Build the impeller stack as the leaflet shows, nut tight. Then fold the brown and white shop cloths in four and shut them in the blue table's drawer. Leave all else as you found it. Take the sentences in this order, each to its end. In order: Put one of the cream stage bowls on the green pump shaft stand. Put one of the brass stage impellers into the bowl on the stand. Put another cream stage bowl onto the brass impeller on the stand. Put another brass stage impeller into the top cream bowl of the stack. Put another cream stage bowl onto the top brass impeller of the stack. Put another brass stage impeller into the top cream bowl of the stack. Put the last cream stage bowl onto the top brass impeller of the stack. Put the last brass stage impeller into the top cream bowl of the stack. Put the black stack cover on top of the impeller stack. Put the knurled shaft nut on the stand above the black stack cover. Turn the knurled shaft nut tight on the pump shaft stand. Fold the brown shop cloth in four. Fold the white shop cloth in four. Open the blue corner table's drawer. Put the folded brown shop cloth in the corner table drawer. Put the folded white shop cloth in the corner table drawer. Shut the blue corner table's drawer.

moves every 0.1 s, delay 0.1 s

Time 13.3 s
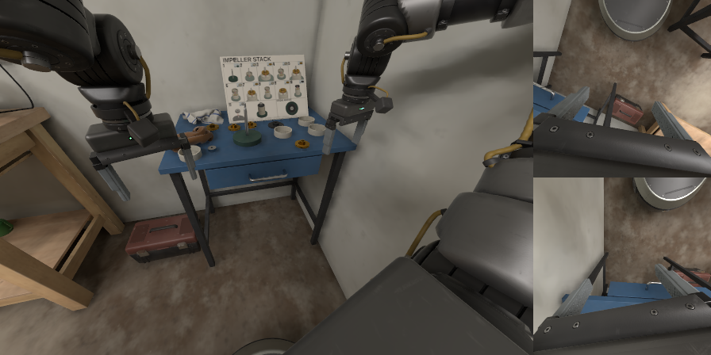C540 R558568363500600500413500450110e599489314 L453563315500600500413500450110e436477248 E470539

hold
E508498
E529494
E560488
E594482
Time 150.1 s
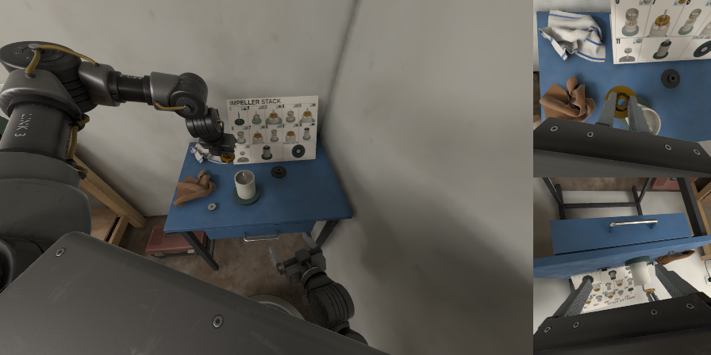C551 R522651303467547582407500462110e552643184 L469622376510590542598500478021e406538340 E518550

L529501473499508500500
L525502476499507500500
L518503483500506500500
L511504489
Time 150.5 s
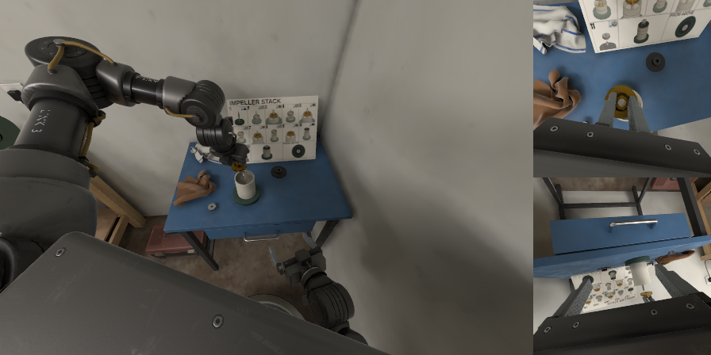C551 R522651303467547582407500462110e552643184 L481622365514591540594500467021e415537343 E518550

L505504495
L502503498
hold
hold
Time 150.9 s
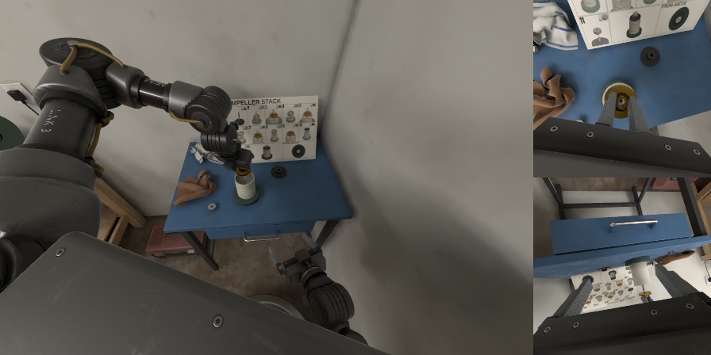C551 R522651303467547582407500462110e552643183 L484624363515590540593500464021e418538344 E518550

hold
L500500500
L500501500
L500503500
L500504500
L500505500e500500500
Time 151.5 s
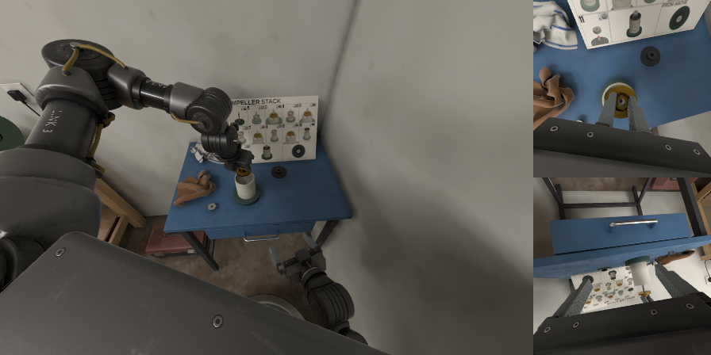C551 R522651303467547582407500462110e552643184 L484624363515590540593500465021e418538344 E518550

L500505500
L501505500500501500500
L501505500
L500506500
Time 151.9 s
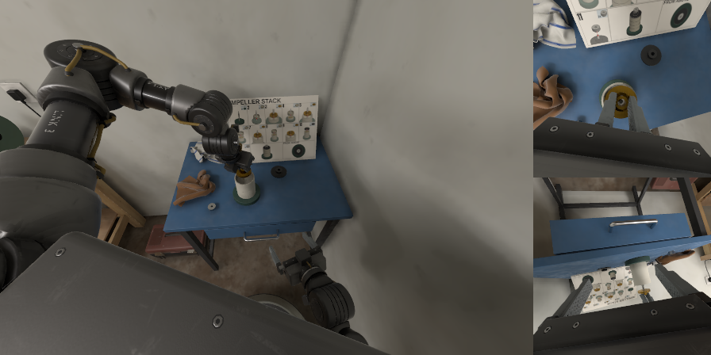C551 R522650303467547582407500462110e552643184 L484626363515590540593500464021e418539344 E518550

L500506500
L500505500
L500505500
L500505500
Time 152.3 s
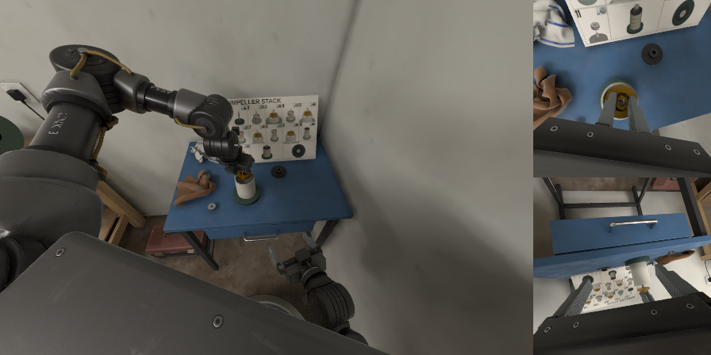C551 R522650303467547582407500462110e552643184 L484629363515590540593500464021e418541345 E518550

L500506499
L500506499
L500505500
L500505500
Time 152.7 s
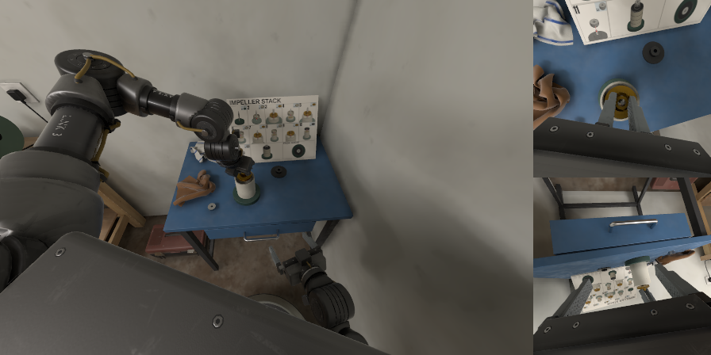C551 R522650303467547582407500462110e552643184 L484631363515590540593500464021e419543345 E518550

L500505500
L500506500
L500505500
L500506500
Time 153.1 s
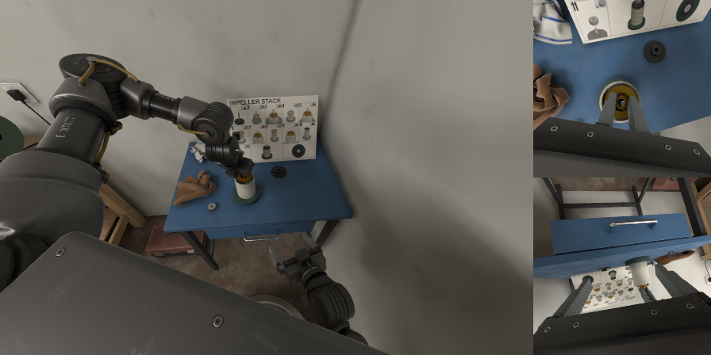C551 R522650303467547582407500462110e552643184 L484633363515591540593500464021e419544345 E518550

L500505500
L500505500
L500505500
L500506500
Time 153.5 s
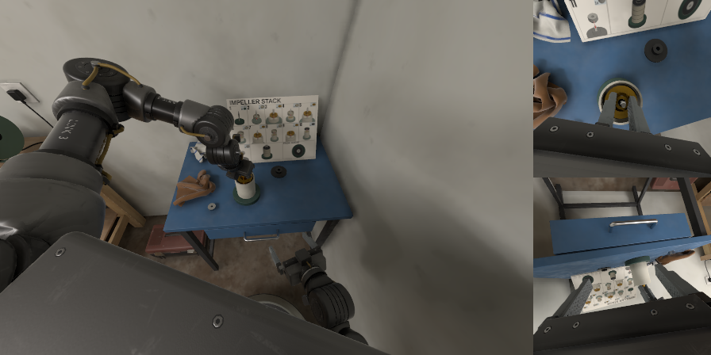C551 R522650303467547582407500462110e552643184 L484636363515590540593500464021e419546345 E518550

L500506500
L500505500
L500505500
L500505500
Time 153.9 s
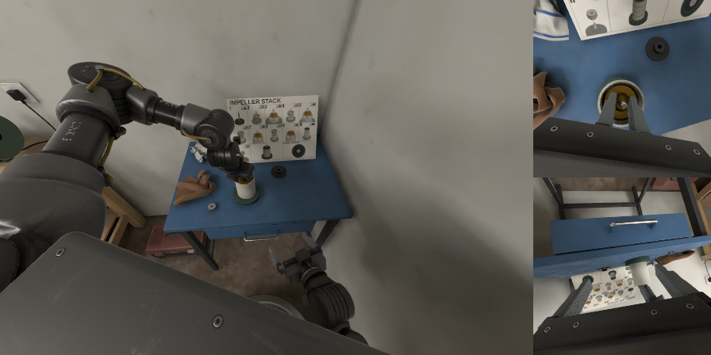C551 R522650303467547582407500462110e552643184 L484638363515590540593500464021e419548345 E518550

L500504500
L500500500
hold
hold
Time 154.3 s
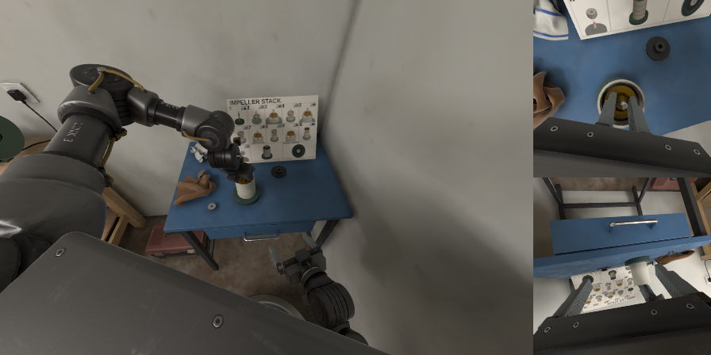C551 R522650303467547582407500462110e552643184 L484639363515590540593500464021e419549346 E518550

hold
hold
hold
L500500500500500500512
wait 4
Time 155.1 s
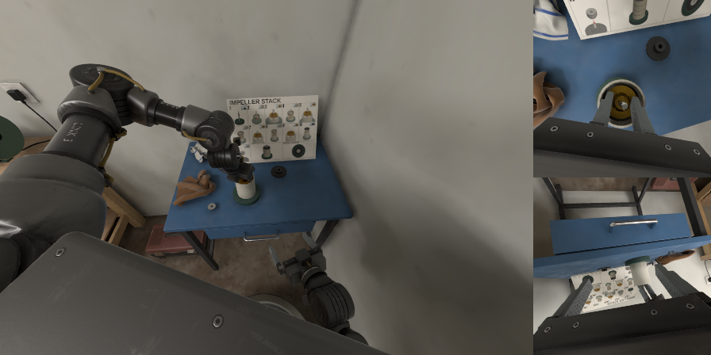C551 R522650303467547582407500462110e552643184 L484639363515590540593500464033e419549345 E518550

hold
L501497499
L501494499
L500487500
L500481501
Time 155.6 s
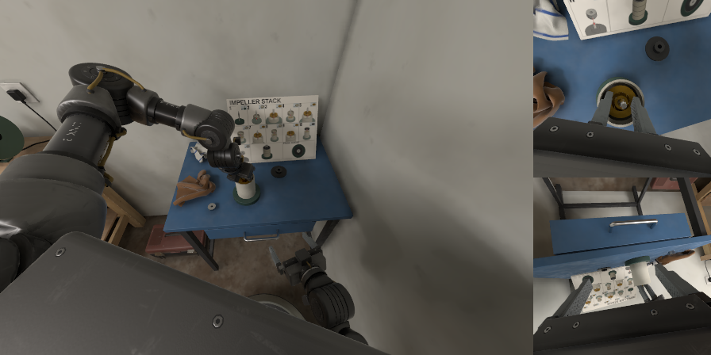C551 R522650303467547582407500462110e552643184 L484638363516590540593500464033e419548345 E518550

L503475503500499500500
L507472506
L515475513500497500500
L523482521500496500500
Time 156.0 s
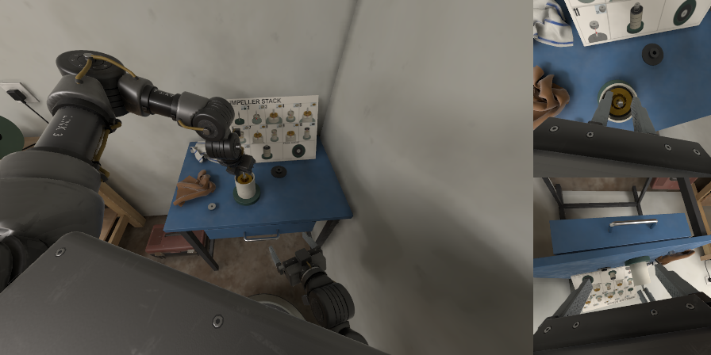C551 R522650303467547582407500462110e552643184 L486627365515590540594500465033e421540345 E518550

L531493528499494500500
L537500534500493500500e543499507
L539505535500493500500
L539507535500493500500
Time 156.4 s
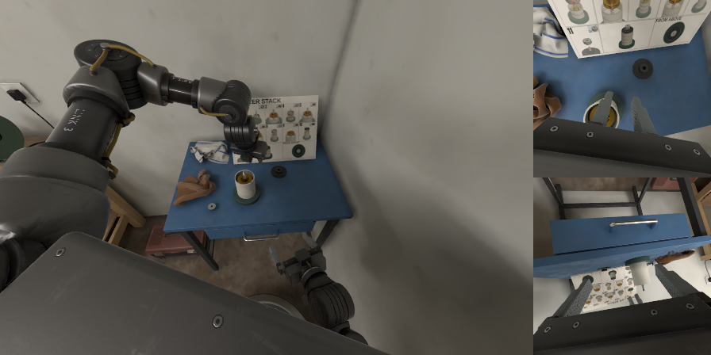C551 R522650303467547582407500462110e552643184 L496624374512591540596500472033e432539347 E518550

L537512533500494500500
L533519530501495500500
L527530525501497500500
L522537520501498500500
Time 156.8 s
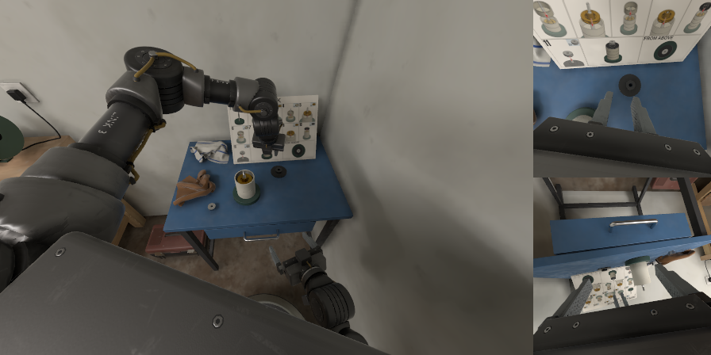C551 R522650303467547582407500462110e552643184 L511629387509591541598500480033e450544348 E518550

L517541515
L513538512
L509529508
L505518505
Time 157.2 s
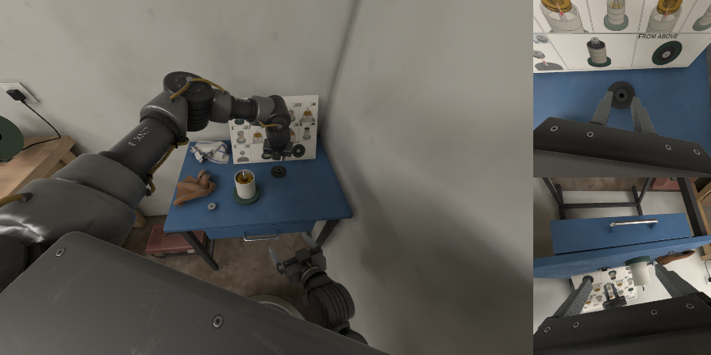C551 R522650303467547582407500462110e552643184 L519644394508591541598500482033e461555347 E518550

L502509502
hold
hold
hold
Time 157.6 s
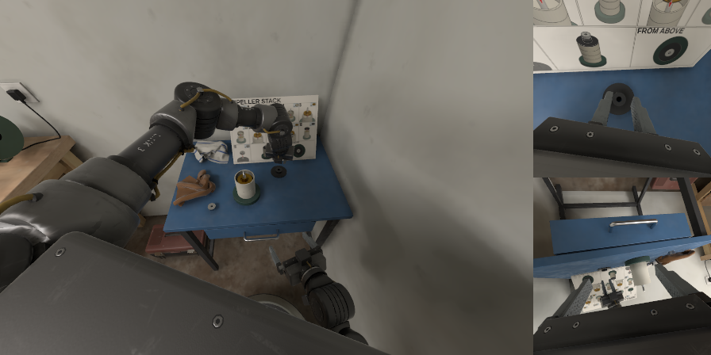C551 R522650303467547582407500462110e552643184 L520649395508591541598500482033e464559347 E518550

L500502500500500500515
L500504501
L500507500
L500510500
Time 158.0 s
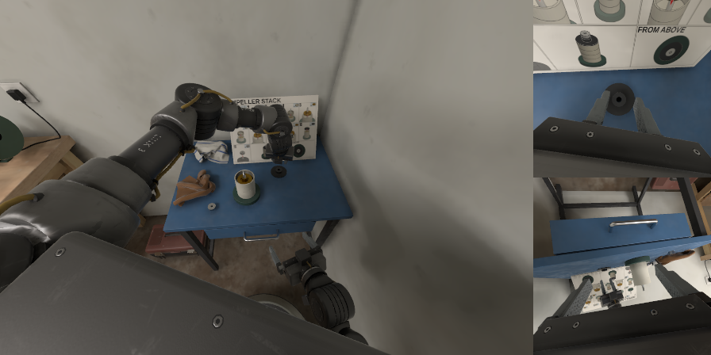C551 R522650303467547582407500462110e552643184 L520650396508591541598500482048e464560347 E518550

L499514500
L499516500
L500516500
L500515500
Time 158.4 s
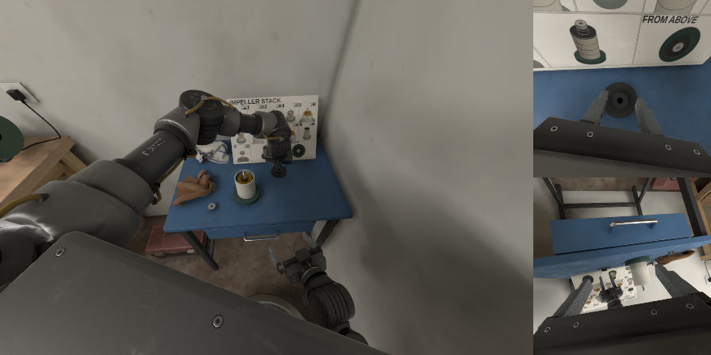C551 R522650303467547582407500462110e552643184 L520655395508591541598500482048e464563346 E518550

L500513500
L500511500e503504498
L500509500
L500508500
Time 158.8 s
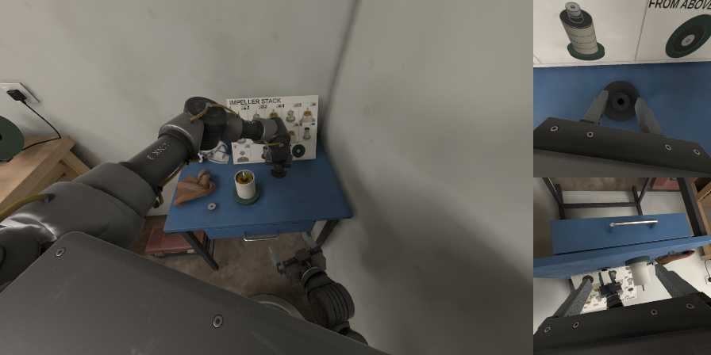C551 R522650303467547582407500462110e552643184 L520661396508591541598500482048e466567346 E518550

L500507499
L500505500
L500504500
L500503500
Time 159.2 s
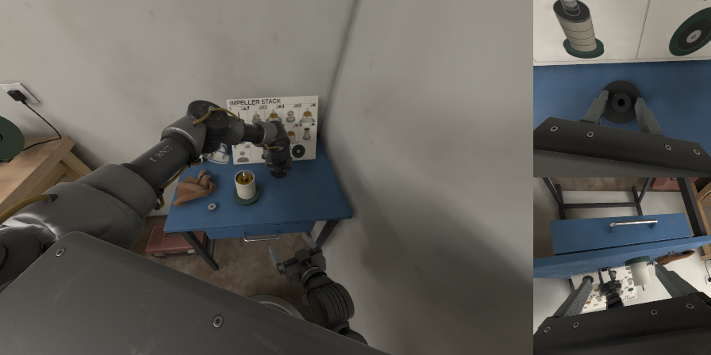C551 R522651303467547582407500462110e552643184 L520664396508591541598500481048e467569345 E518550

hold
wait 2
L500500500500500500494
hold
hold
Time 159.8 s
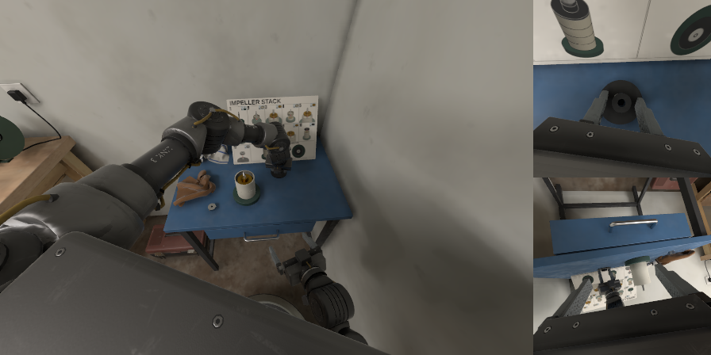C551 R522651303467547582407500462110e552643184 L520664396508591541598500482048e467569345 E518550

L500500500500500500494
hold
L500500500500500500494
hold
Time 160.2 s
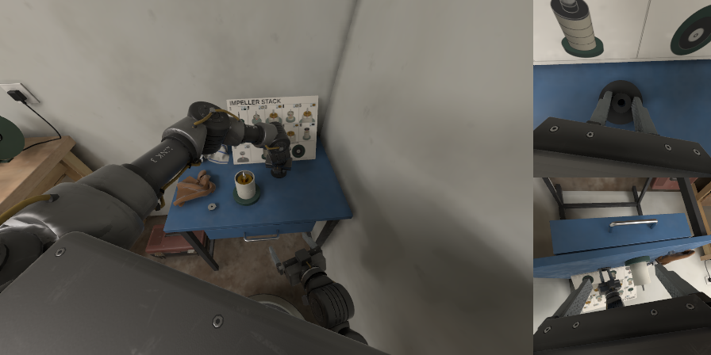C551 R522651303467547582407500462110e552643184 L520664396508591541598500481036e467569345 E518550

L500500500500500500494
hold
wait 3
L500497500
L500494499
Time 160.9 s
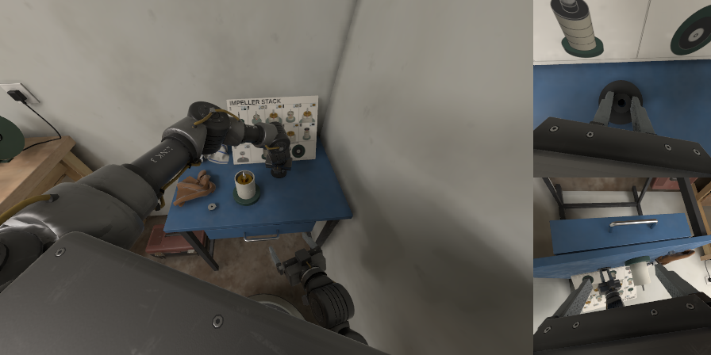C551 R522651303467547582407500462110e552643184 L520664396508591541598500481030e467569345 E518550

L499486499
L497479497500501500500
L495468495
L493461493500502500500
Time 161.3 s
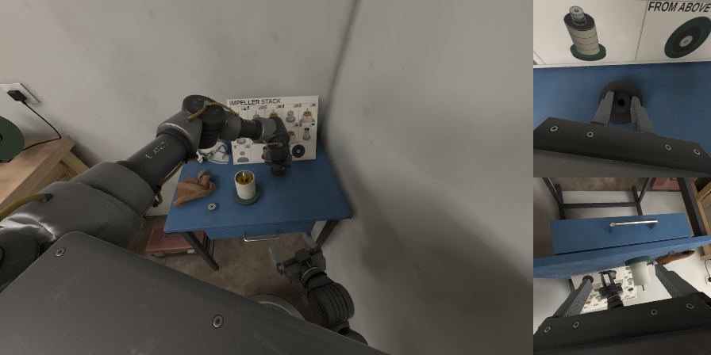C551 R522651303467547582407500462110e552643183 L519658395508591542598500481030e465566346 E518550

L490454491499503500500
L488450489499503500500
L487449488499503500500
L486452487500503500500e478463500
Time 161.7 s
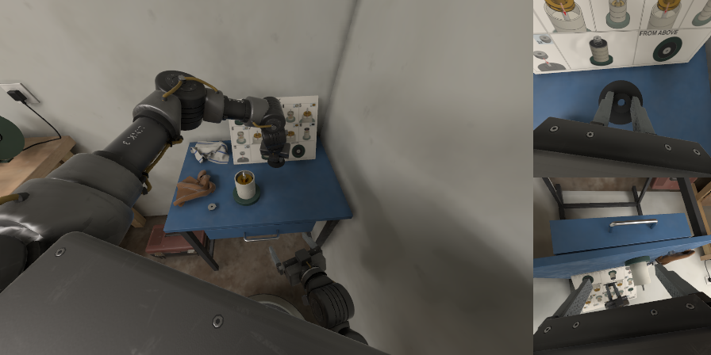C551 R522651303467547582407500462110e553643184 L515640391510591541597500477030e456553348 E518550

L483459484500503501500
L480468481499503501500
L476480478499503500500
L472490476499503500500
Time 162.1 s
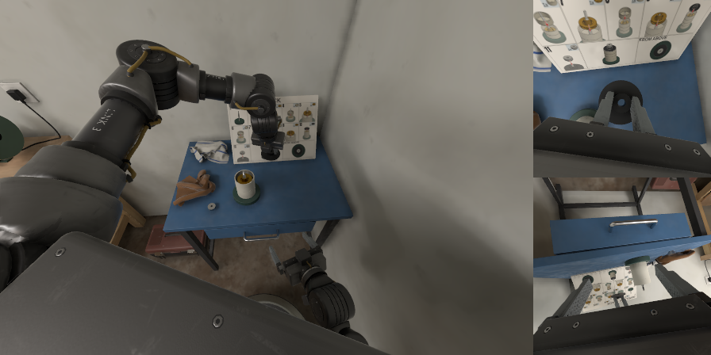C551 R522650303467547582407500462110e552643184 L508624385511591541596500473030e446540348 E518550

L469497473500503500500
L469498472500503500500
L469500471500504500500
L470500471499503501500
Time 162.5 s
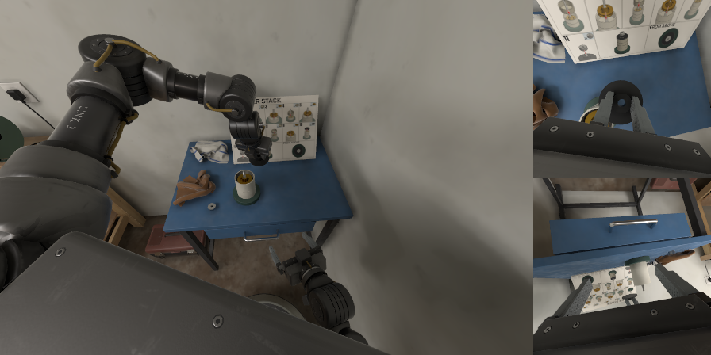C551 R522650303467547582407500462110e552643184 L496622374514590541595500469030e432537347 E518550

L473502475499503501500
L477503479499502500500
L483504485500502500500e484500496
L489504490e490498497
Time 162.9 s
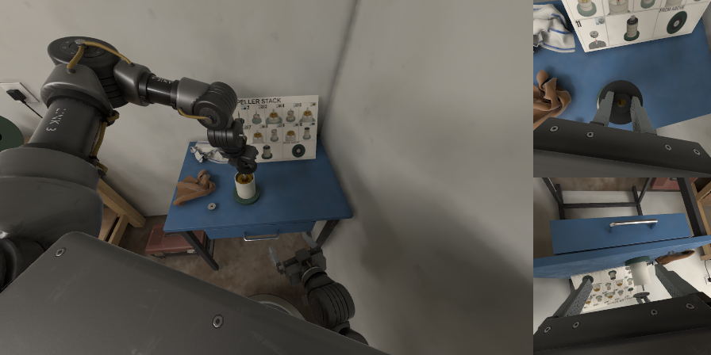C551 R522650303467547582407500462110e552643184 L486623365515591540594500465030e421538345 E518550

L495503495e496500499
L499503498e499502500
hold
hold
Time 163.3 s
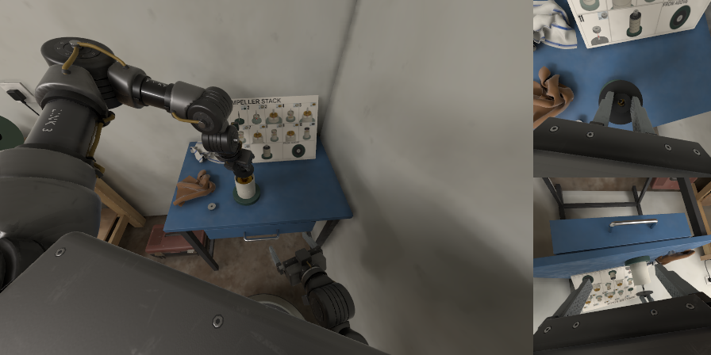C551 R522650303467547582407500462110e552643184 L484624363515591540594500465030e418538344 E518550

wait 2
L500501500
L500502500
L500504500
L500505500
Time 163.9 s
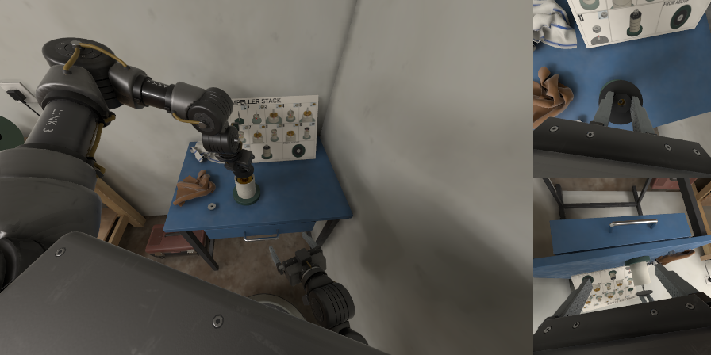C551 R522650303467547582407500462110e552643184 L484625363515591540594500465030e419538344 E518550

L500506500
L500506500
L500506500
L500506500
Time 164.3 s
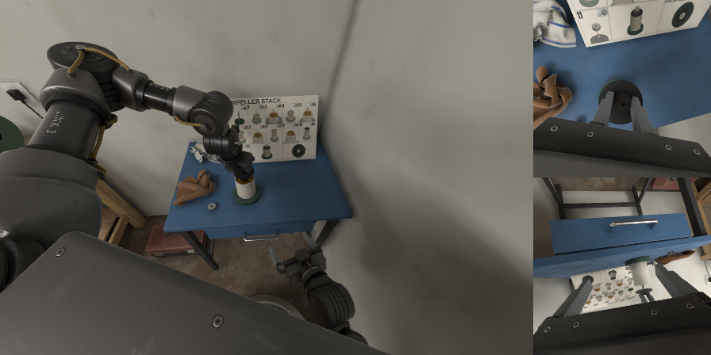C551 R522650303467547582407500462110e552643184 L484627363515591539594500465030e419540345 E518550

L500506500
L500506500
L500506500
L500506500
